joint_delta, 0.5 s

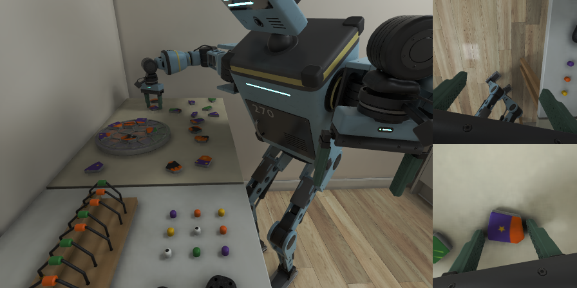R joints 123 117 -96 102 89 -85 -43, 236 -673 16, -1 0 -100, 47 -88 0, 64. L joints 122 73 -60 121 -73 115 -90, 392 363 201, 0 0 -100, 61 -79 0, 110. Torso joints 325. Base. Camera 773 445 439, -58 -66 -48, -76 65 1

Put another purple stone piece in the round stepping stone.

R499503516500507487497477 L500501500500500500499500
